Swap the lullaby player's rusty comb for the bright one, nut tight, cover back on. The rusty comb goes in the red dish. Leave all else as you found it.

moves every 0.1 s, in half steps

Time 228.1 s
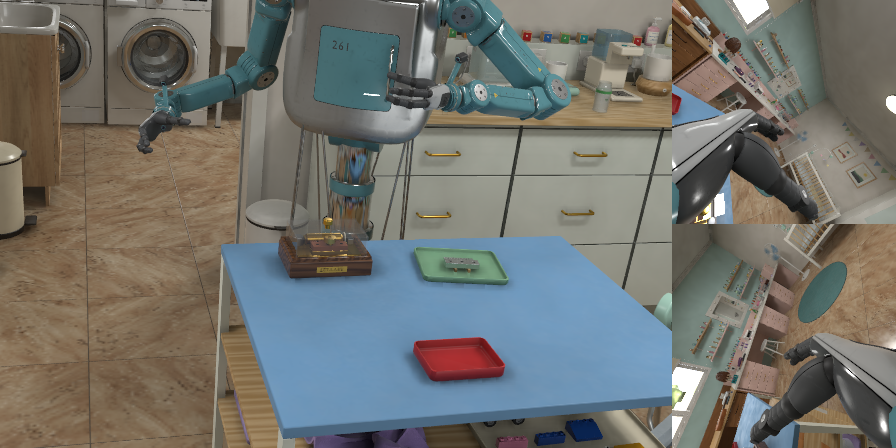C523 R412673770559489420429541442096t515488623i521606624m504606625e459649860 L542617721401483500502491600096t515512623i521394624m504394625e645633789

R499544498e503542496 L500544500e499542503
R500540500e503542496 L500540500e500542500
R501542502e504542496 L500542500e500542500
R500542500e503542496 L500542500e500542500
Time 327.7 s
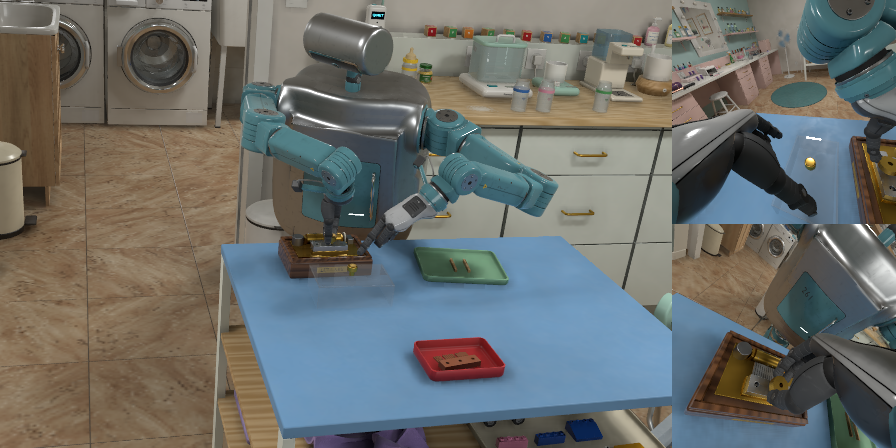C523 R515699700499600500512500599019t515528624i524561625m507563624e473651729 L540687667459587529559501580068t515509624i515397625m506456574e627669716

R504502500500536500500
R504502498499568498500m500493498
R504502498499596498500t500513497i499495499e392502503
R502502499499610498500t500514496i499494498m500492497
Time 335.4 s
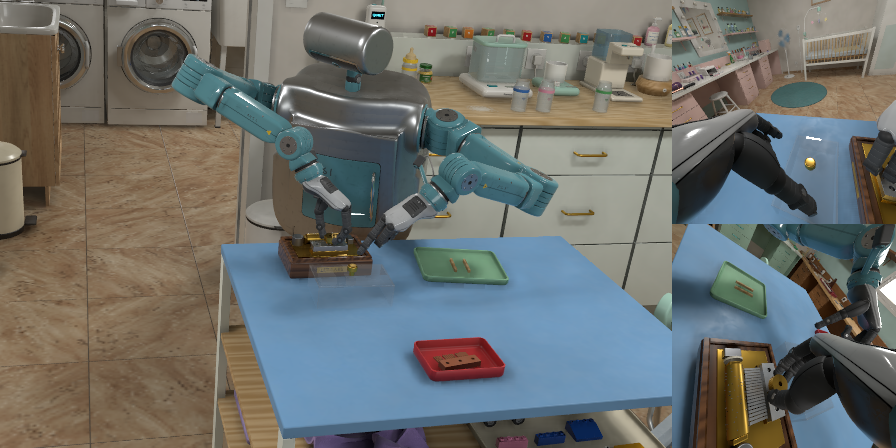C523 R516699700500600500584500446019t515529624i524562625m507563625e435626742 L540687667459586529559501580068t515509624i515397625m506456574e627669716

R501500497500564500500e527458509
R501500497502564499500e507508492
R501500497499566498500e504534480
R501500497500580500500
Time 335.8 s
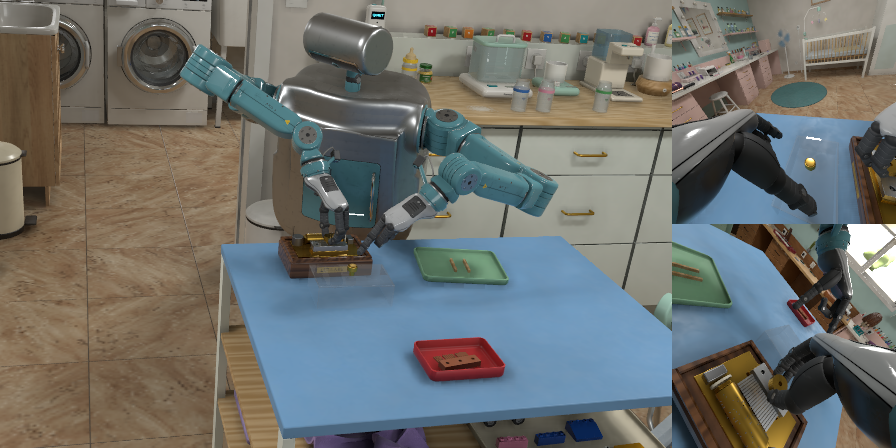C523 R516699700500600500551500414019t515529624i524562625m507563625e438624741 L539687667459587529560501580068t515509624i515397625m506456574e627669716

R501500497500600500500
R500498496500614500500
R498498496497618499500
R498500496498618501500e588542465
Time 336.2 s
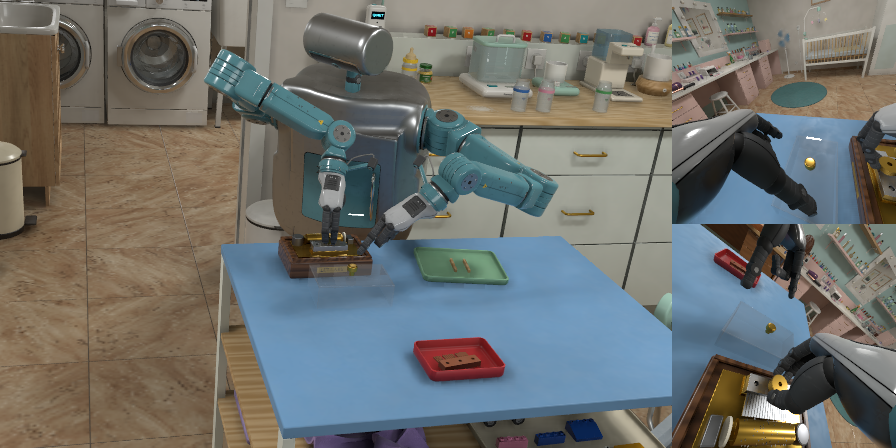C523 R516699699501600500475500403019t515528624i524562625m507563625e455624737 L540687667459587529559501580068t515509624i515397625m506456574e627669716

R501500497500616500500e572594457
R499500498500584500500e547588468
R497500499501538502500
hold
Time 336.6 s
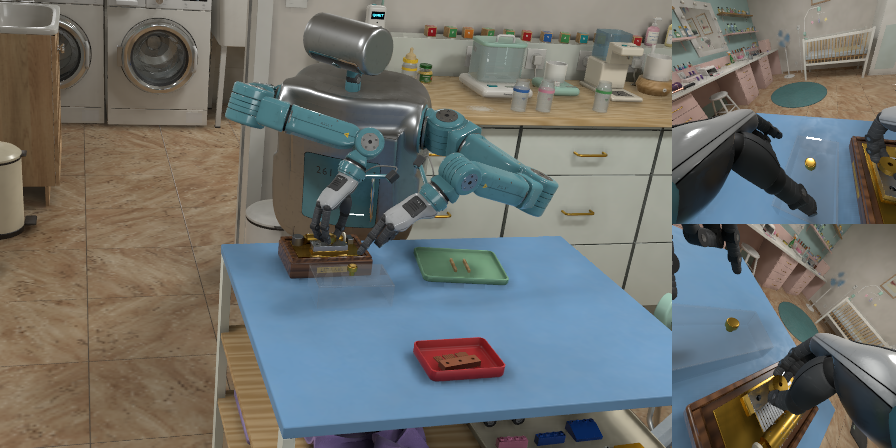C523 R516699699500600499426500433019t514528624i524562625m507563625e465638731 L540687667459587529559501580068t515509624i515397625m506456574e627669716

hold
R499500498500498500500t503515496i499494498m499494497
R499500498500494500500t501507499i500498500m500497499
R497500499502488499500t500499500i500501500m501500500e488504499
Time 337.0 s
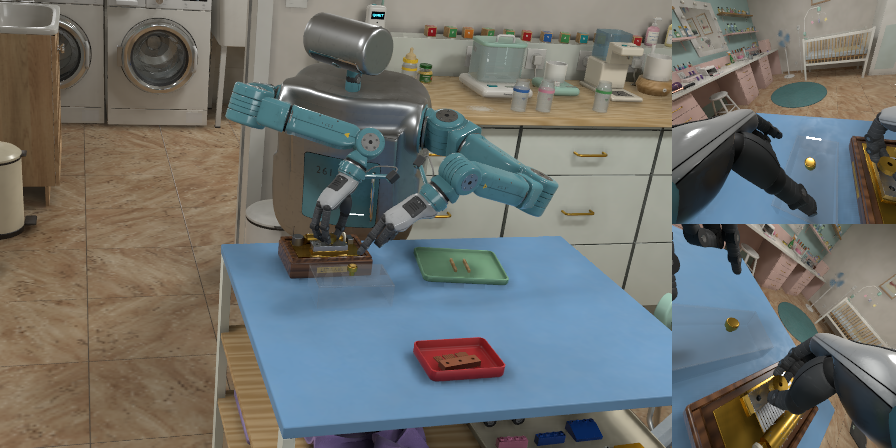C523 R516699699500600499427499432019t514528624i524562625m506563625e464638731 L540687667459587529559501580068t515509624i515397625m506456574e627669716

R497500499502478499500i500501500m501501500e476518496
R500500500502442499500t500499500i500502500m500502500
R502500499501408502500t500499500i500502500m500503500
R500500500501390502500t499497500i500504500m500504500
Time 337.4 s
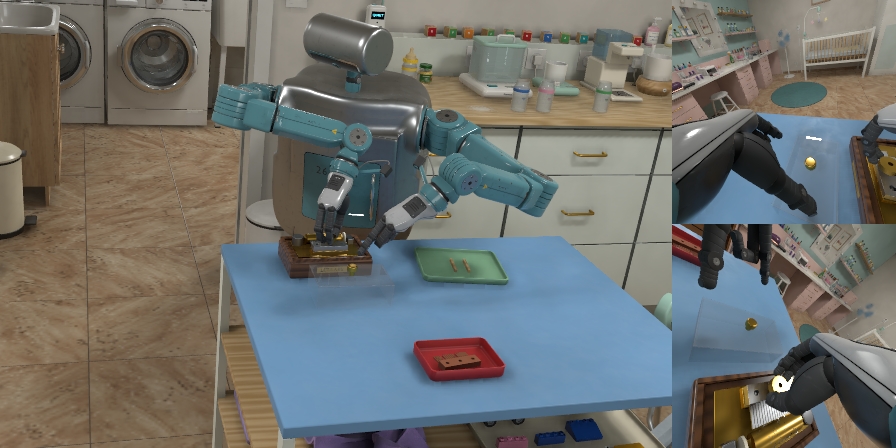C523 R516699699500600499459500409025t515525625i524564625m507565625e454640731 L540687667459586529559501580068t515509624i515397625m506456574e627669716

R501502502502386499500t499497499
R499502503502386499500e403514529
R499500503500386500500t500501500i500502500m500501500
R501498502500396500500i500502500
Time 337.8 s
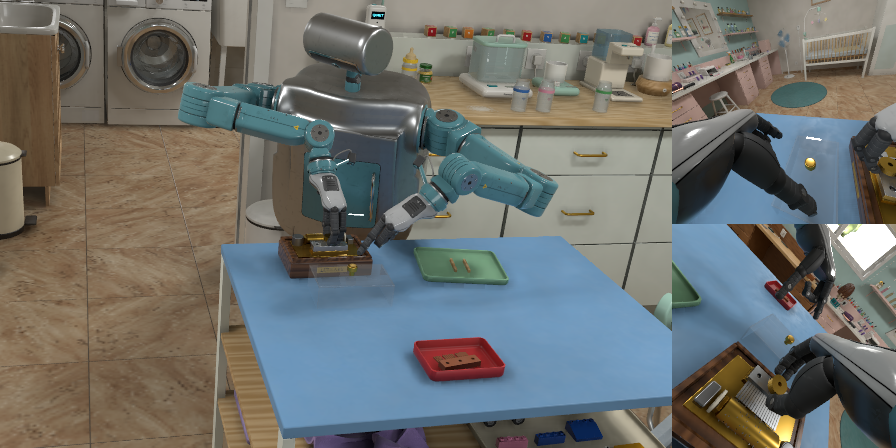C523 R516700700499600500540500408030t514523624i524567625m507568625e435642737 L540687667459586529559501580068t515509624i515397625m506456574e627669716

R500500500501406497500t501502500
R500500500501412497500
R500500500502414499500
R502498499502416499500
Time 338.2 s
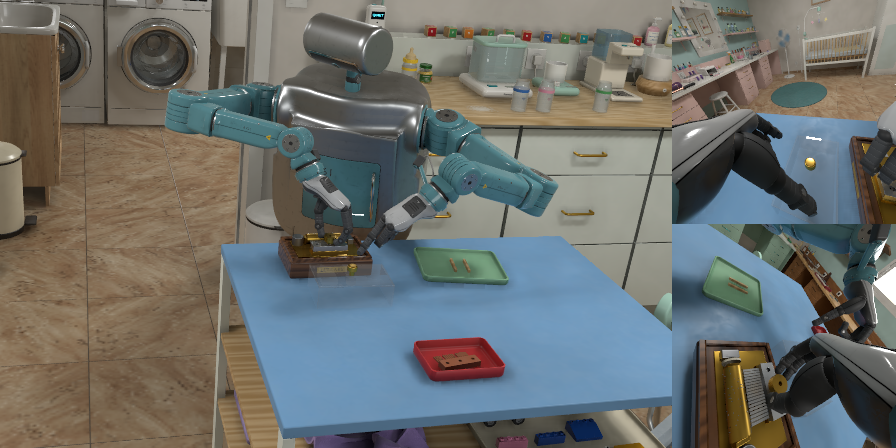C523 R516699700499600500588501453029t515525624i524569625m507569625e428648739 L540687667459587529559501580068t515509624i515397625m506456574e627669716

R502500499502410499500
R500502500500402500500
R498502501500394500500
R499500503500390500500
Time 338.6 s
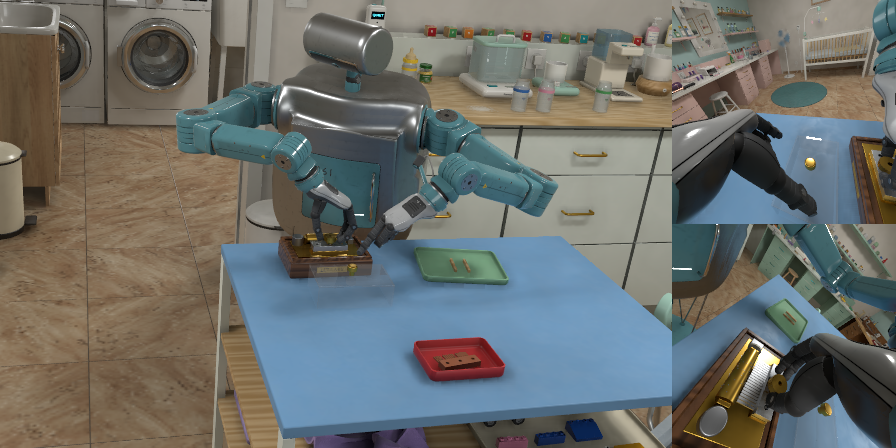C523 R516699700500600500598500521029t515525624i524569625m507569625e437658734 L540687667459587529559501580068t515509624i515397625m506456574e627669716

R501500502500388500500
R500500500500386500500e618484472
R500502500499384503500e626460484
R497500499497386504500
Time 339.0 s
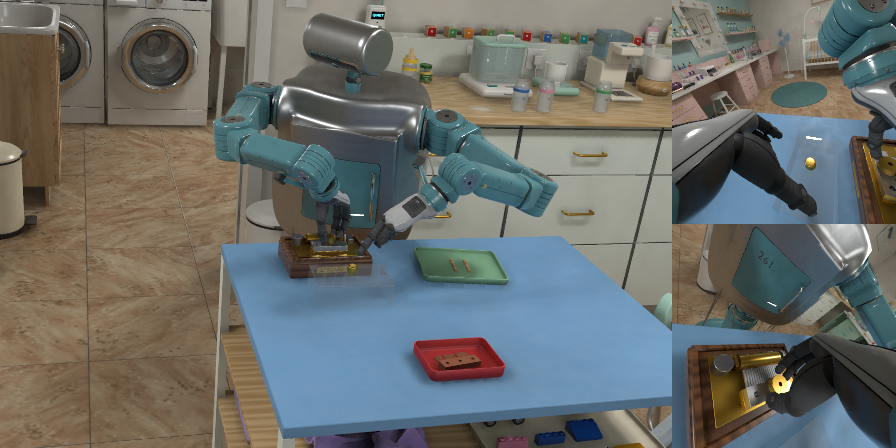C523 R516700700501600501550499587029t515525624i524569625m507569625e461656728 L540687667459587529559501580068t515509624i515397625m506456574e627669716

R498498501499412503500
R498500501499456503500
hold
hold
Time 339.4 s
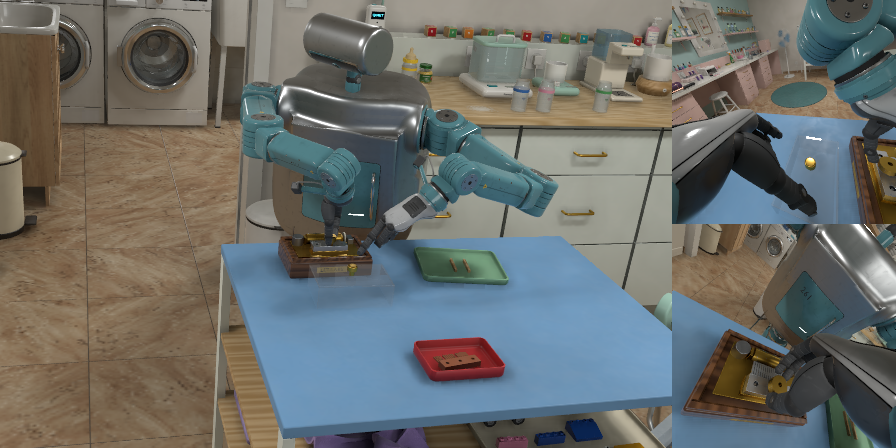C523 R516699700501600501512499599029t515524624i524569625m507569625e473654729 L540687667459587529559501580068t515509624i515397625m506456574e627669716

hold
Rt500504500i500495500m499495500
hold
Rt500504500i500495500m500495500
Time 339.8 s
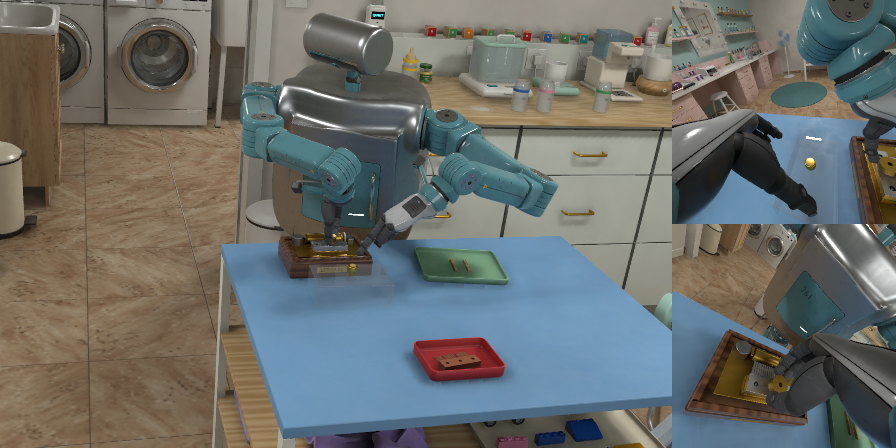C523 R516699700500600500512500599024t515526624i524565625m506565625e473654729 L540687667459587529559501580068t515509624i515397625m506456574e627669716

Rt500499500i500495500m500495500
Ri500495500m500499500
Ri500495500
Rt500506499i500499499m500497499
Rt501511498i499497498m500494498
Rt501512497i499495498m500493497
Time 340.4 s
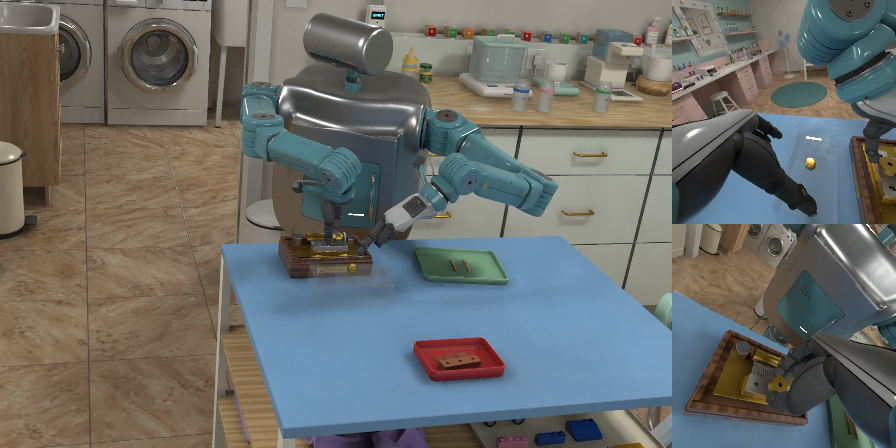C523 R516699700500600500512500599020t515527624i524561625m506563626e473654729 L540687667459587529559501580068t515509624i515397625m506456574e627669716

hold
R500500500500524500500e477496498
R502500499500570500500
R502500499498604501500e385506502
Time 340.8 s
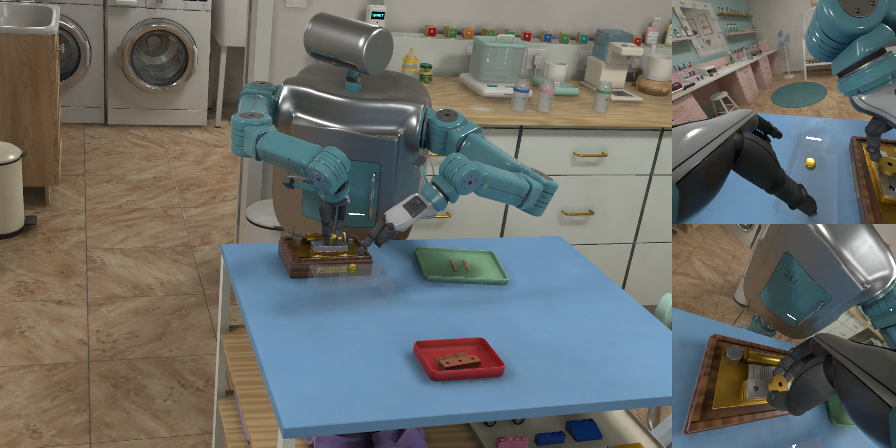C523 R516700700499600500544501590019t515527624i524561625m507563625e467654728 L540687667459586529559501580068t515509624i515397625m506456574e627669716

R501500497499616498500t501512497i498494498m499493497
R501500497501618497500t501513497i498493498m499492497e373498523
R499500498501618497500t501515496i498492497m499491497
R501500497499614498500e403468538
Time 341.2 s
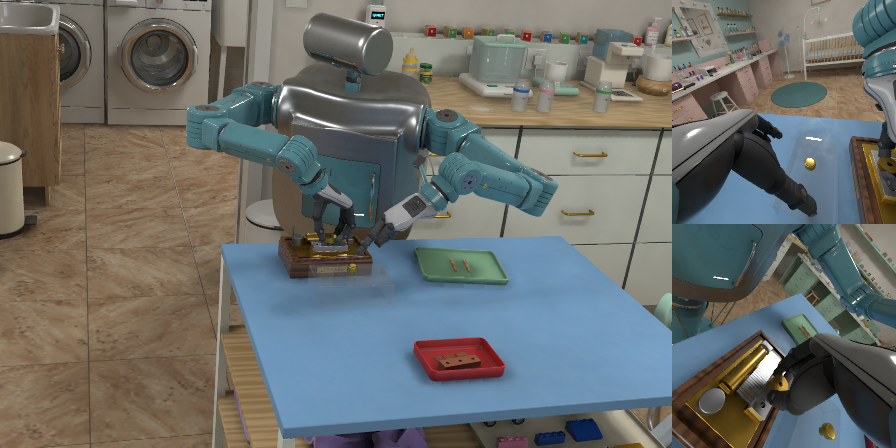C523 R516700700499600500597501526019t515528624i524561625m506562625e441653733 L540687667459586529559501580068t515509624i515397625m506456574e627669716

R501500497499606498500e428446536
R501498497498598496500m500492497e453426532
R499498498498586496500
R499498498499576498500
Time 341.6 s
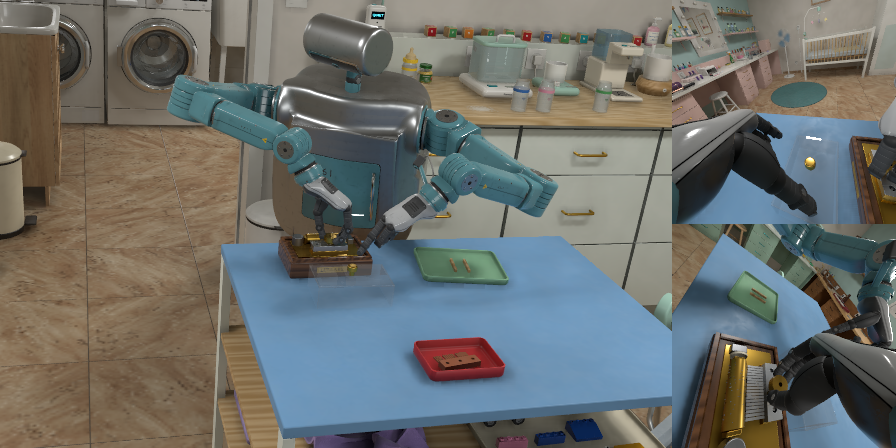C523 R516700700500600500591500459019t515528624i524561625m506562625e431640739 L540687667459586529559501580068t515509624i515397625m506456574e627669716

R499498498499570498500
R499500498500572500500e519460506
R499500498502576499500e513506491
R499500498499580498500e519518484
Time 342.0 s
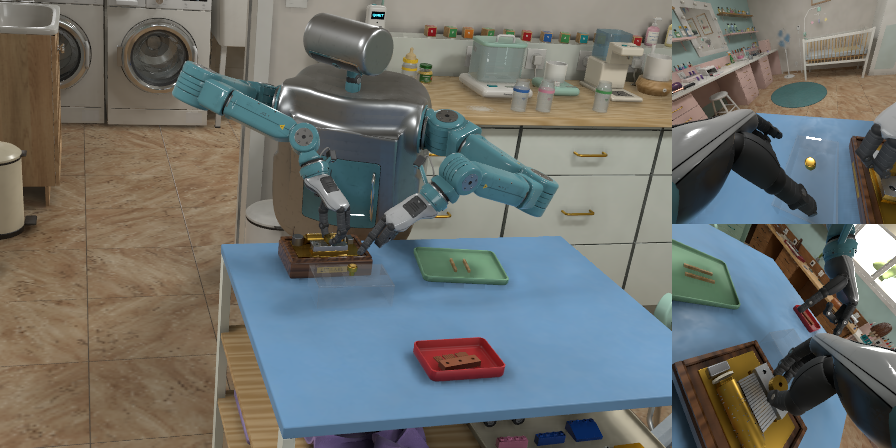C523 R516700700500600501557501418019t515528624i524561625m506562625e434632740 L540687667459586529559501580068t515509624i515397625m506456574e628669716

R499500498499592498500
R499498498500606500500
R499500498500614500500e597480476
R499500498500618500500
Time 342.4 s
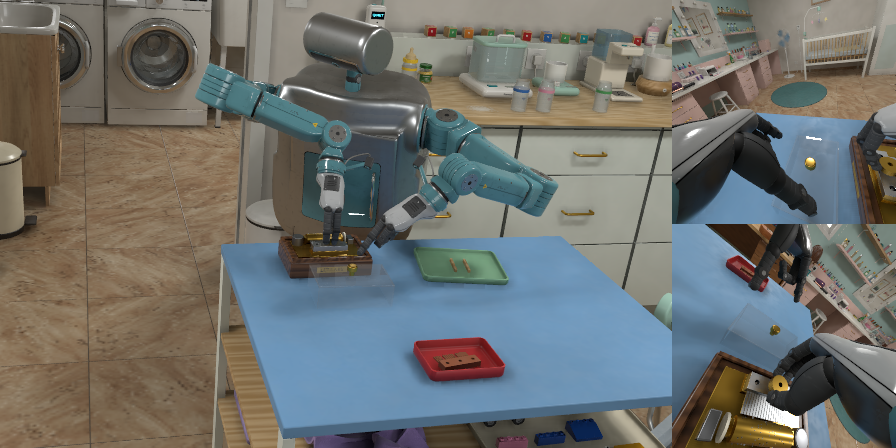C523 R516700699501600500484500401019t515528624i524561625m506562625e447631735 L540687667459587529559501580068t515509624i515397625m506456574e627669716

R497498499498618501500e595524475
R497498499498614501500e580558473
R498500501500578500500t501515496i499493498
R498500501501532502500
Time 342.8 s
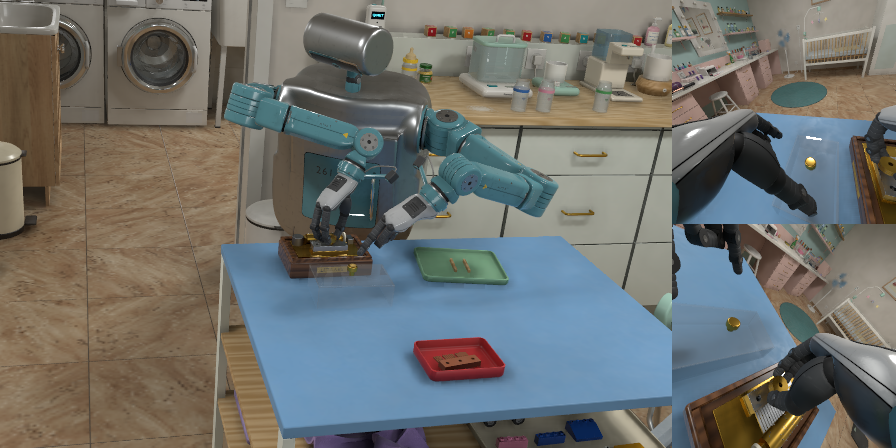C523 R516700699500600499426500433019t515527624i524560625m506562625e464638731 L540687667459587529560501580068t515509624i515397625m506456574e627669716

hold
hold
R500498500500498500500t501513497i499495499m500493497
R500498500500494500500t500506499i500498500m500497499
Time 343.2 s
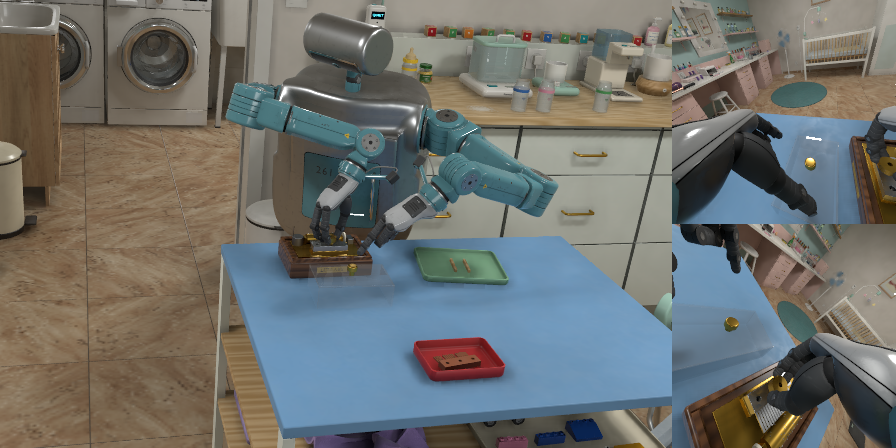C523 R516700699500600499426499432019t515527624i524561625m506562625e465638730 L540687667459587529559501580068t515509624i515397625m506456574e627669716

R500500500500488500500t500499500i500501500m500501500
R500500500500476500500t500499500
R500500500502442499500t500499500i500502500m500502500e447506502
R500500500502408499500t500498500i500502500m500502500
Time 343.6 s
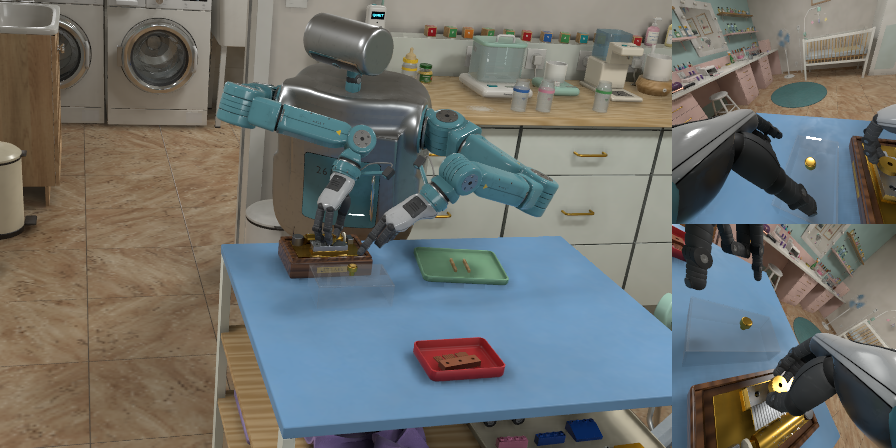C523 R516700699500600500451500413023t515525624i524563625m506564626e459638731 L540687667459586529559501580068t515509624i515397625m506456574e627669716

R500500500500392500500t500496500i500504500m500504500
R501500502500386500500m500503500
R502500504500386500500t500499500i500504500m500503500
R501500502502388499500t500502500i500503500m500502500
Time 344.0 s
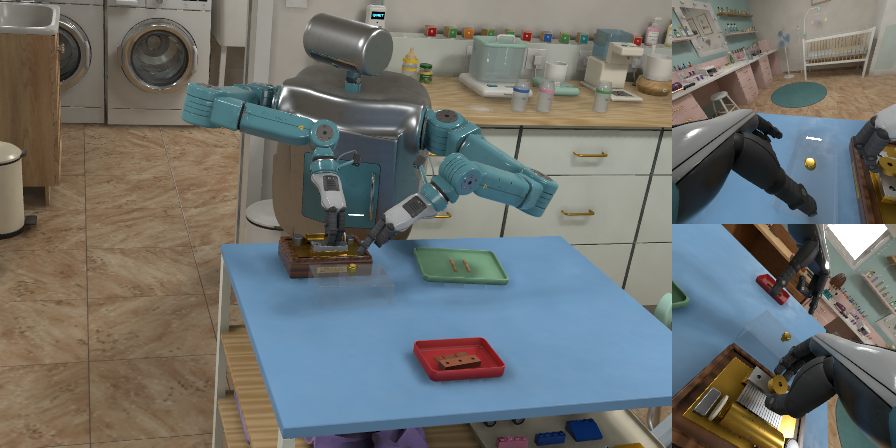C523 R516700700499600500531500405030t515522624i524567625m506568626e439641735 L540687667459586529559501580068t515509624i515397625m506456574e628669716

R500500500501396497500
R500500500501404497500
R500500500499410498500
R502500499499412498500
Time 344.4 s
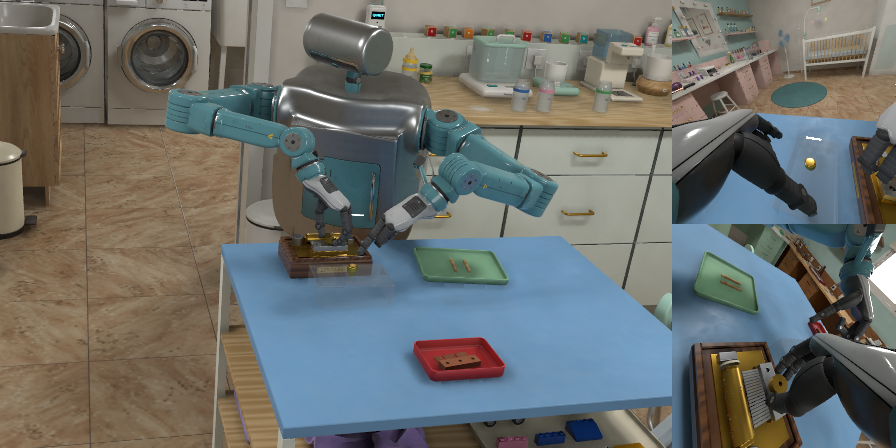C523 R516700700500600500585500447030t515524624i524569625m506569626e428647739 L540687667459587529559501580068t515509624i515397625m506456574e627669716

R502500499502414499500
R500500500502410499500
R500500500500402500500
R498500501498394501500
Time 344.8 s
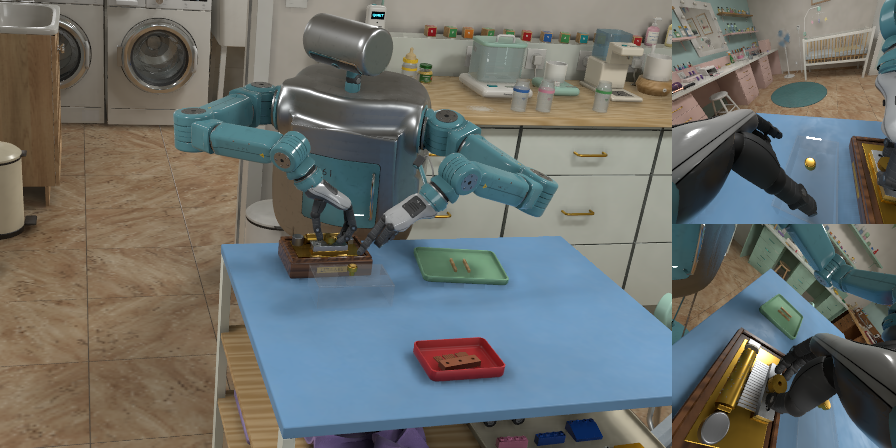C523 R516700700500600500599500513030t515524624i524569625m506569626e433657736 L540687667459587529559501580068t515509624i515397625m506456574e627669716

R501500502500388500500
R501502502501386502500
R501502502499386503500e618480477
R498500501499386503500e624458485
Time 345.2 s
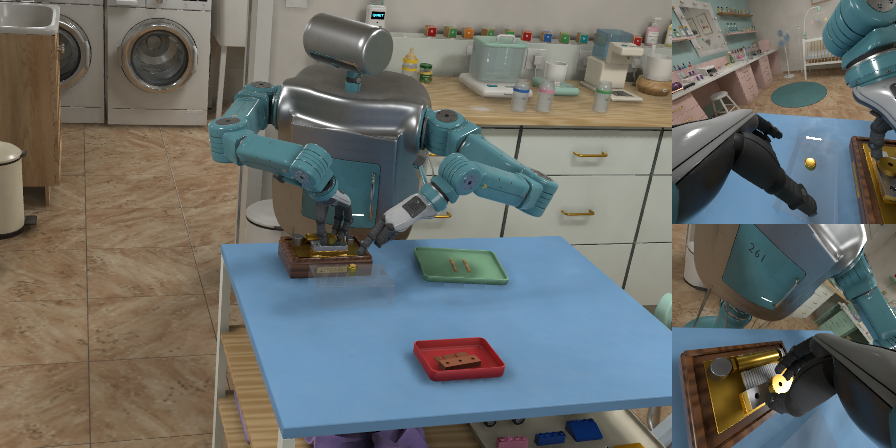C523 R516700700501600501557499582030t515524624i524569625m506569626e455658729 L540687667459587529559501580068t515509624i515397625m506456574e627669716

R497498499499386503500
R499498498499416503500
R500500500499460503500
hold
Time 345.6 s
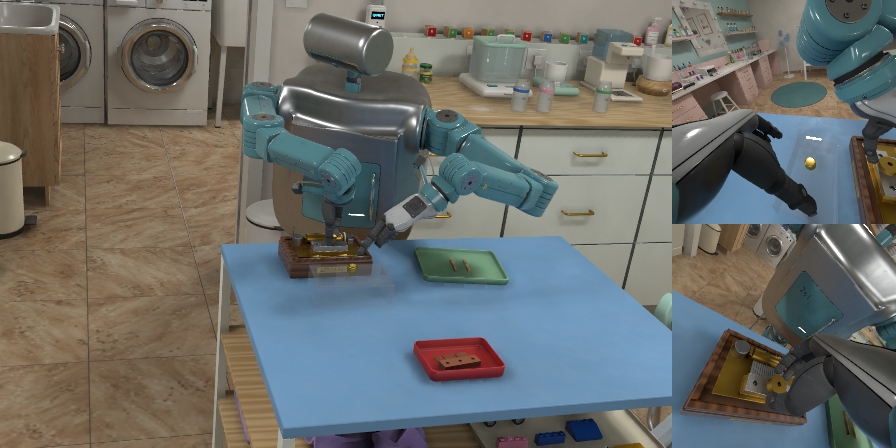C523 R516700700501600501512499599030t515524624i524569625m506569626e473654729 L540687667459587529559501580068t515509624i515397625m506456574e627669716

R497500499
hold
hold
Rt500504500i500496500m500496500
Rt500505500i500495500m500494500
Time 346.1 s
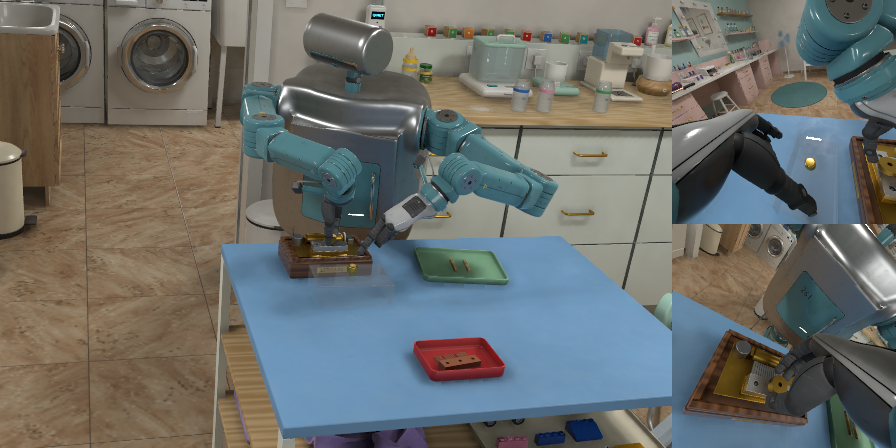C523 R516700700500600501512499599028t515525624i524568625m506568626e474654729 L540687667459587529559501580068t515509624i515397625m506456574e627669716

Rt500505500i500495500m500494500
Rt500499500i500495500m500494500
Rt500499500i500495500m500499499
Rt500502500i500499500m500498499
Rt501510498i499498499m500496498
